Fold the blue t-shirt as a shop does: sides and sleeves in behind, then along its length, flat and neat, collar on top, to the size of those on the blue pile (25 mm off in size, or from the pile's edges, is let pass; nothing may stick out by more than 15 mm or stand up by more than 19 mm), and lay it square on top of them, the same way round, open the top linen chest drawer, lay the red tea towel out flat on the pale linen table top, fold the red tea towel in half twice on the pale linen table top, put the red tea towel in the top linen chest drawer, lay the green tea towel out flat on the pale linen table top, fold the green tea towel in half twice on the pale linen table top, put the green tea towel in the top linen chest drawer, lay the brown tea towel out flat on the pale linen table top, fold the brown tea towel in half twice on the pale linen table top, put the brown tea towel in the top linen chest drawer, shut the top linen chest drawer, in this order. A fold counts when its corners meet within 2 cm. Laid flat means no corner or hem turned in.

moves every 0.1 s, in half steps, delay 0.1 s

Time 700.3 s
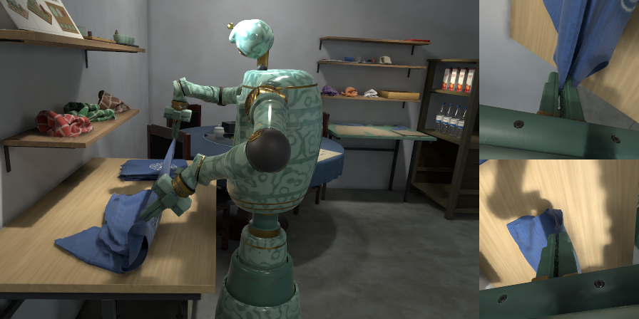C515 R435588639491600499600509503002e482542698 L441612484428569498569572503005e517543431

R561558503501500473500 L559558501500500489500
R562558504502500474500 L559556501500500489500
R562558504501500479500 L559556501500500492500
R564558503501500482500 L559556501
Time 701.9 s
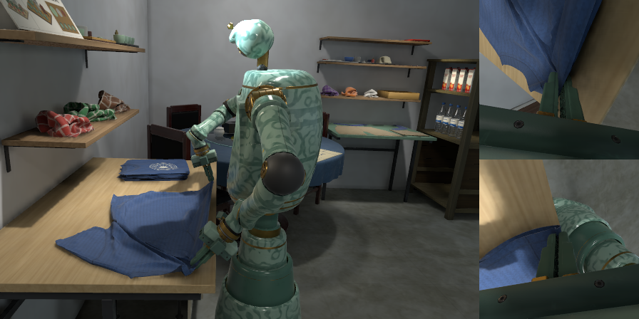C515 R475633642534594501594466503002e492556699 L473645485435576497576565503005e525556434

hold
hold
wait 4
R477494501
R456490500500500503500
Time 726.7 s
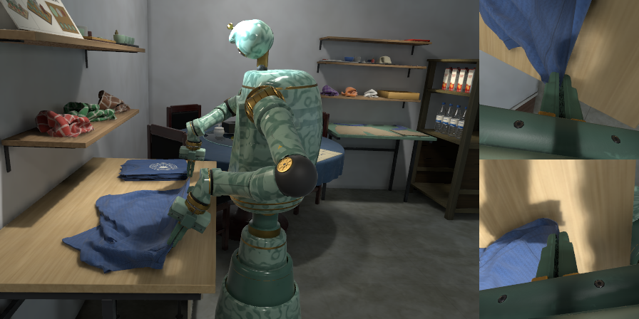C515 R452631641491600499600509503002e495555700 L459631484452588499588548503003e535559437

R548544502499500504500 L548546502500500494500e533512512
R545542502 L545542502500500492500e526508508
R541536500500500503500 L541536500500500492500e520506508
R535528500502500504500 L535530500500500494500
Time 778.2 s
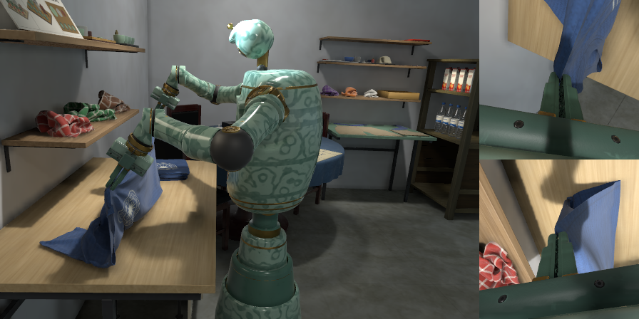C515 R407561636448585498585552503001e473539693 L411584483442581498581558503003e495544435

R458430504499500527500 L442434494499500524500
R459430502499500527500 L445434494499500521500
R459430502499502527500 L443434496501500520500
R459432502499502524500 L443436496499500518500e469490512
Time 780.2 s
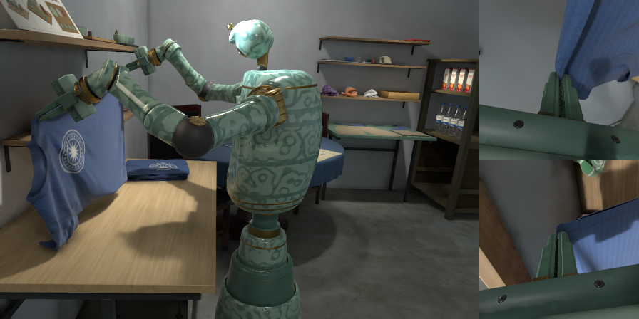C515 R377516637410543496543590501001e462536685 L372541480414550497550586502003e475541445

hold
hold
hold
hold
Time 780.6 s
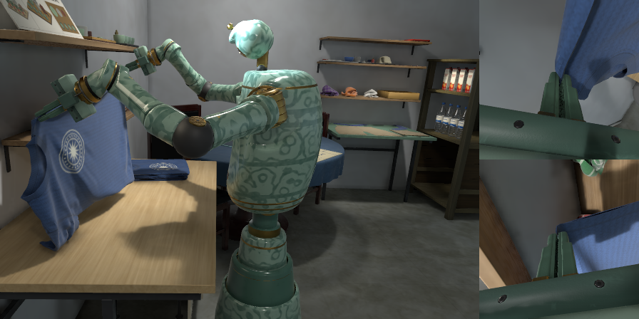C515 R377516637410543496543590501001e462536685 L372541480414550497550586502003e475541445

hold
hold
hold
hold
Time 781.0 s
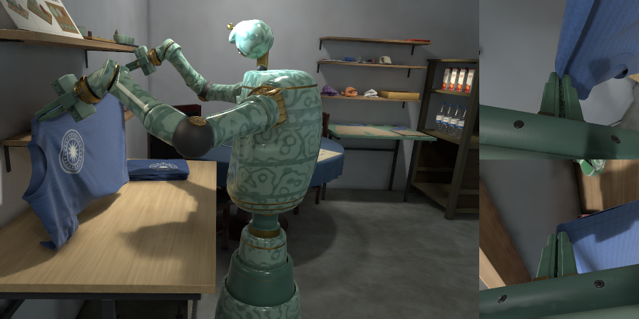C515 R377516637410543496543590501001e462536685 L372541480414550497550586502003e475541445

hold
hold
hold
hold
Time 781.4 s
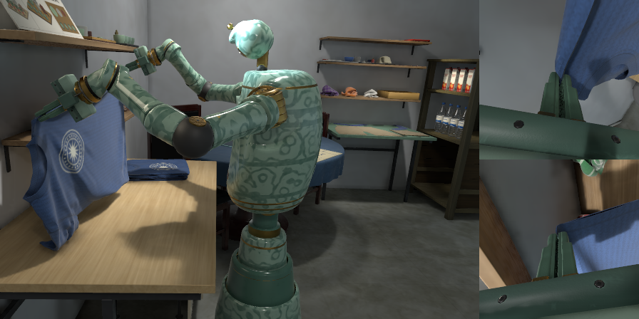C515 R377516637410543496543590501001e462536685 L372541480414550497550586502003e475541445

hold
hold
hold
hold
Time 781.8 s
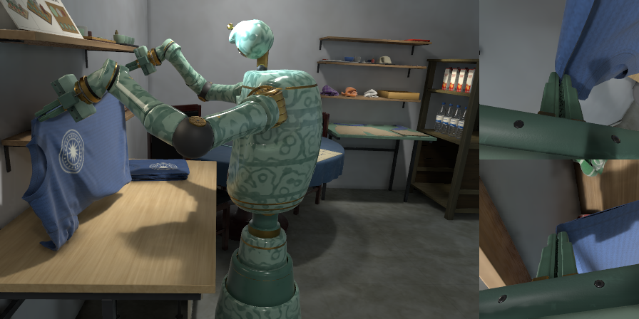C515 R377516637410543496543590501001e462536685 L372541480414550497550586502003e475541445

hold
hold
hold
R506486506500502503500 L489486506500500511500
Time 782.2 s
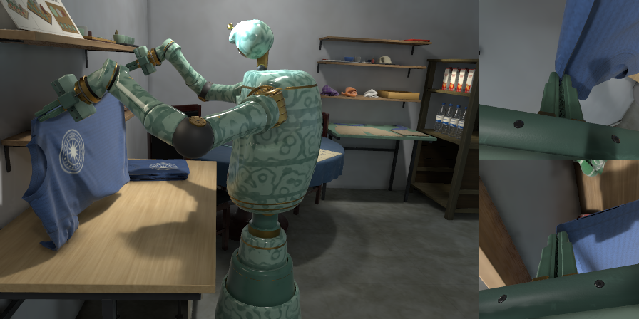C515 R377516637410543496543590501001e462536685 L372541480414550497550586502003e475541445

R513474510500502506500 L475472512499500521500
R516468512500500506500 L472468515499498524500
R515470514500500506500 L472466515499498524500
R515470514500500506500 L472468515498500526500
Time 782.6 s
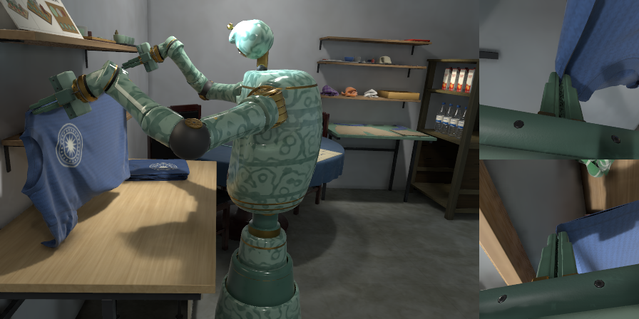C515 R380510639408539497539592501001e463534687 L366535483407537497537593502003e472543448

R516468512500500506500 L471468513498500526500
R514468511502500507500 L473468513501500525500
R513470512502500507500 L476468513499500524500
R509482508 L486480509499500516500
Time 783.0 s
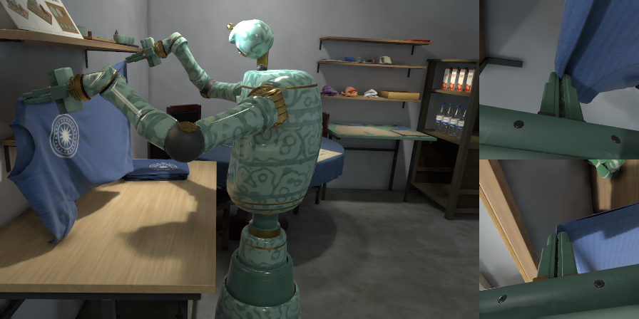C515 R382504642406535497535594501001e465532688 L360529486402520497520598501003e469546451

R504492504499500501500
hold
hold
hold
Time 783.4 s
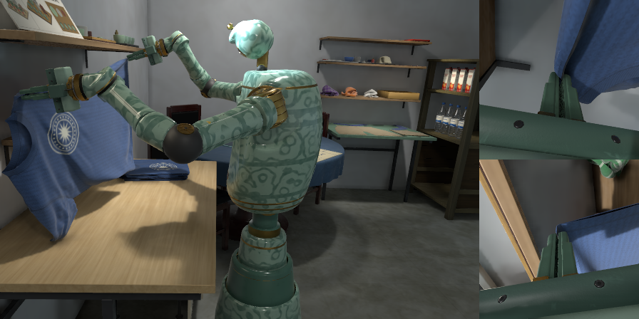C515 R383503642406535496535594501001e466532688 L359528487402517497517598500003e469546451

hold
L500496500
hold
hold
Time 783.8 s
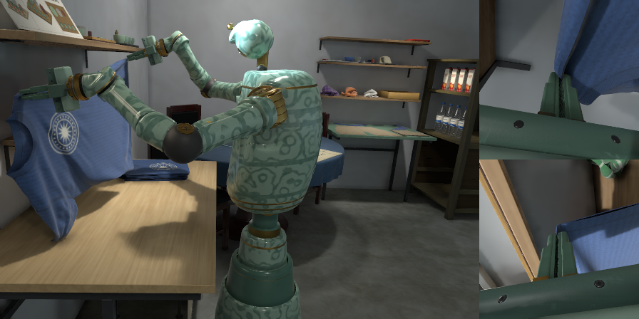C515 R383503642406535496535594501001e466532688 L359528487402517497517598500003e469546451

L503498500
hold
hold
hold
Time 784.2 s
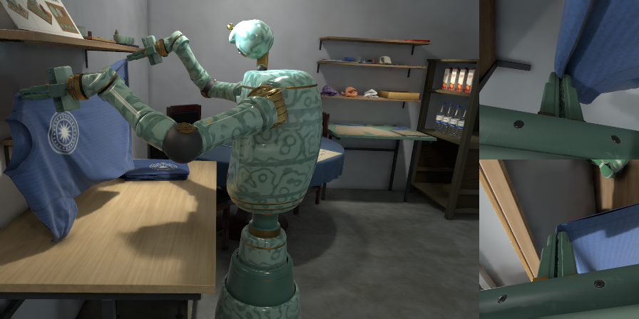C515 R383503642406535496535594501001e466532688 L359528487402517497517598500003e469546451

hold
hold
hold
hold
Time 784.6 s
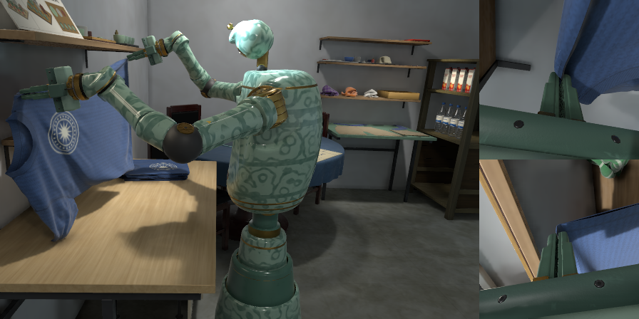C515 R383503642406535496535594501001e466532688 L359528487402518497518598500003e469546451

hold
hold
hold
R489518503501500496500 L510510498500500497500
R475538506500500492500 L521522498501500493500
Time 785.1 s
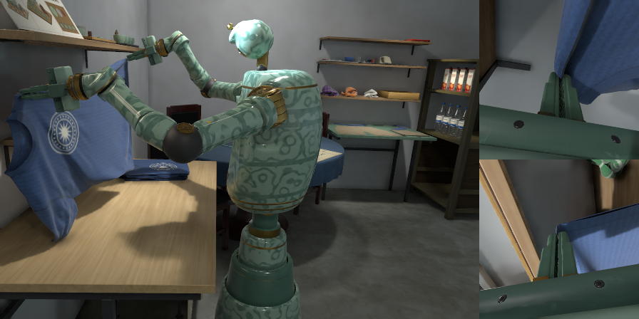C515 R382503642406535496535594501001e465532688 L360528487402518497518598500003e469546451

R469550506500500489500 L528532496500500492500
R472554504501500487500 L534540496501498490500
R473562502502500483500 L540554496501500484500
R473570502502500477500 L545566496499500477500
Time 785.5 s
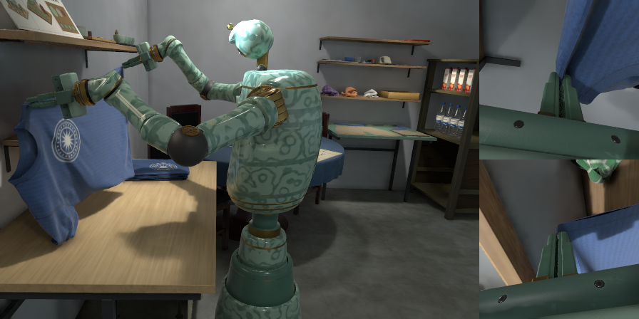C515 R376514644410544496544590501001e464535687 L366536486403524496524597501003e474548447

R479574502501502473500 L549578497501500473500
R487576502501502470500 L555582500501500473500
R504578501501500470500 L562584501501500473500
R526574502502500472500 L566580500501500476500
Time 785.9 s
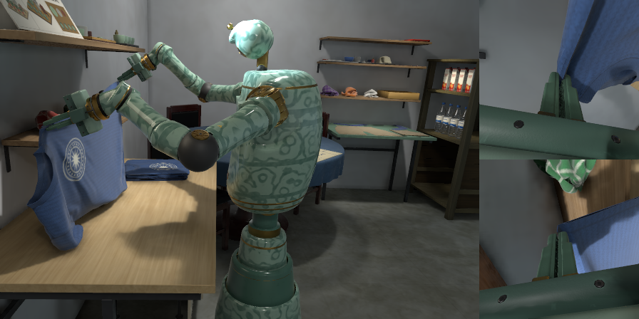C515 R372531644421561497561579502001e462537685 L377552486409542497542591501003e481549443

R550572503501500473500 L571578501501500476500
R568572504501500473500 L575578502501500476500
R582572504502500472500 L576574504501500476500
R589568502502500472500 L576572501499500477500
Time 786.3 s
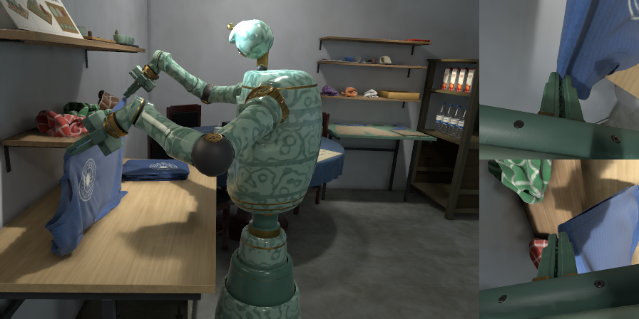C515 R383546644434575497575566502001e468539690 L392569486417556497556583502003e490549438

R591568503501500473500 L574570501501500479500
R591568503501500473500 L572570502501500479500
R588570503501500470500 L572568502499500477500
R582570504502500469500 L571566501499500477500
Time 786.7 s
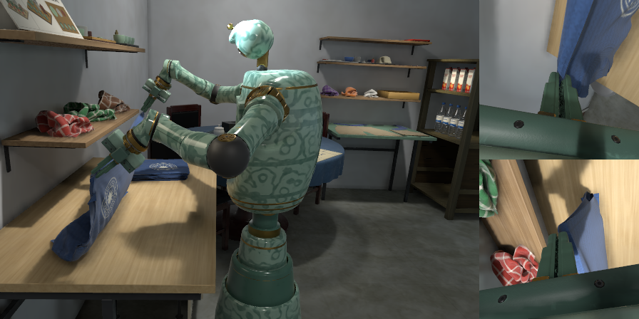C515 R402561645449586498586551503001e477539696 L407583487426568498568574502003e498548435

R578572502501500467500 L568566501501500479500
R575572502501500467500 L569566502502500480500
R574572504501500467500 L569566502501500482500
R572570502502500469500 L567564503499500480500
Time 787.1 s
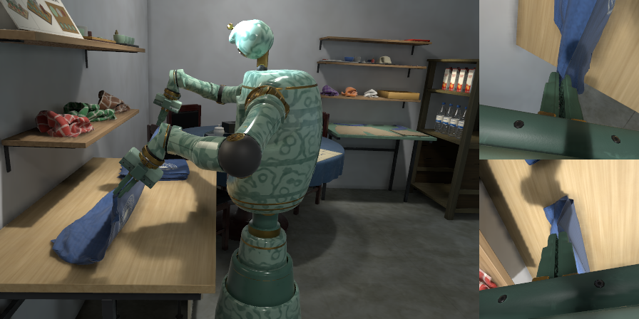C515 R418576645469595499595531503001e482540699 L422597488437578498578563503003e504547433

R572570502502500469500 L564560503499500480500
R571570501501500467500 L559556501499498480500
R571568501501498467500 L552548503501500482500
R568566501501498470500 L547542503501500482500
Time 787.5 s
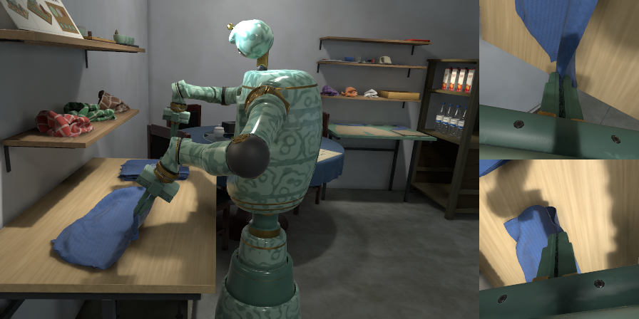C515 R433591646492600499600508503001e486542700 L435610488448585498585552503003e506548433

R571568501502500472500 L540534502500500483500
R571566501501500473500 L531526502500500486500
R571566501501500479500 L526520502501500490500
R575568499501500482500 L518514501
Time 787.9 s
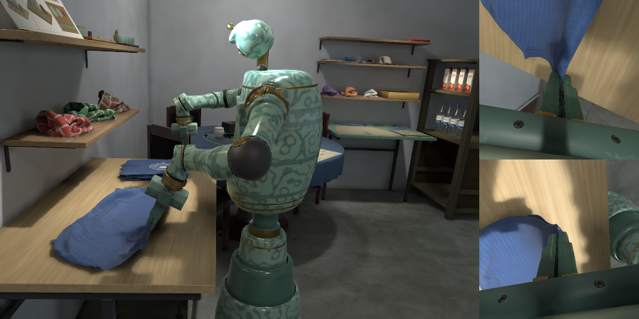C515 R448605646511599500599489504001e489545701 L443617489458591498591542503003e507549433

R576568498501500482500 L516510501500500497500
R572566497501500482500 L513510501500500497500
R565564498500500483500 L513510501500500494500
R554560499500500483500 L513508501
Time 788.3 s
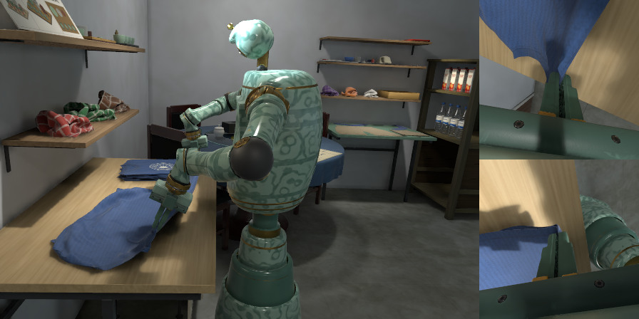C515 R463620646524597501597476504001e492549701 L446619489460592499592540503003e508549433

R537554499501500484500 L513508501500500497500
R516550498501500487500 L513510501500500497500
R489544497 L513512498501500496500
R466540498500500500500 L513512498501500496500
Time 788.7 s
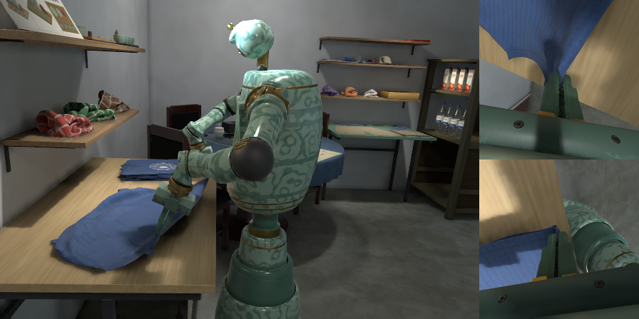C515 R469632645534594501594466503001e491555699 L448621489462593499593538503003e508549433

R448536500500500506500 L514512500498500496500
R441532499 L516512501498500496500
R445526500 L520514499
R456520500500500503500 L524520498501500496500
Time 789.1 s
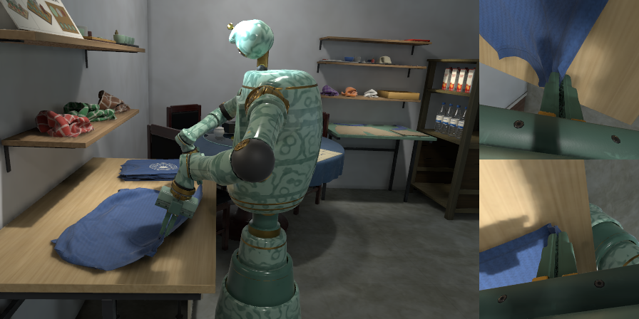C515 R459640645533595501594467504001e485561694 L451624489465594499594535503003e509549433

R473514499 L535532498500500492500
R486510500500500503500 L548542499500500489500
R492508500 L559552501501500487500
R493508502 L566558500501500487500
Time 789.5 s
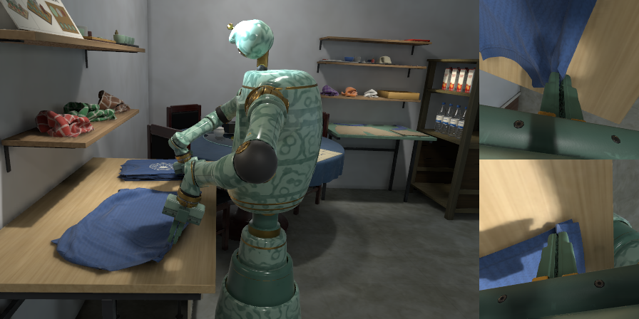C515 R453643645532595501595468504001e483563692 L460632489471596499596529503003e511551433

R496506502 L564556500501500487500
R497504500 L558550500500500489500e503510503
R499504499 L547538500
L533526501
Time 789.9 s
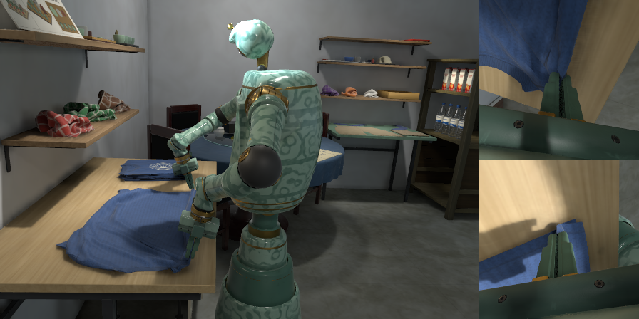C515 R452644645531595501595469504001e483564691 L473643489479598499598521503003e512553434

L520514499
R501500501
hold
hold
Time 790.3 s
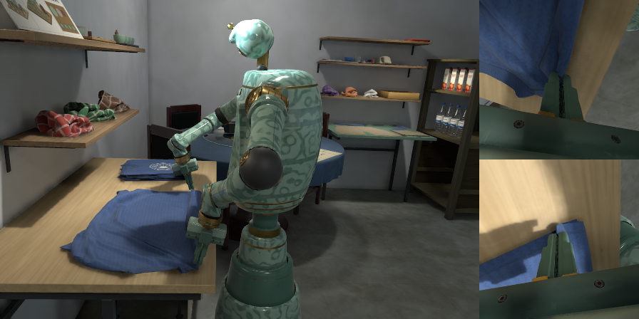C515 R452644645531595501595469504001e483564691 L476646489479598499598521503003e513554434

hold
hold
R523472499500500497500
R545446502
R555440503501500496500
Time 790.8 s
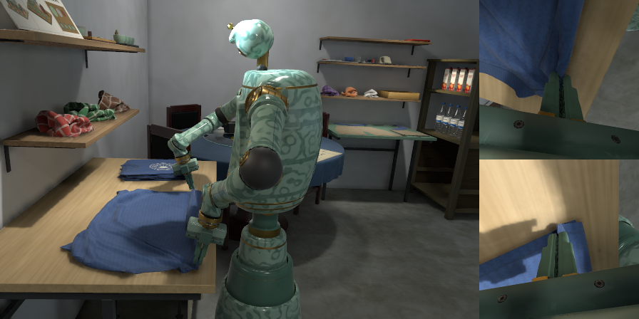C515 R455641645532595501595468504001e485560694 L476646489479598499598521503003e513554434

R555450503500500494500
R557462501500500494500 L500498500
R561472503500500494500
R564478503 L500498500
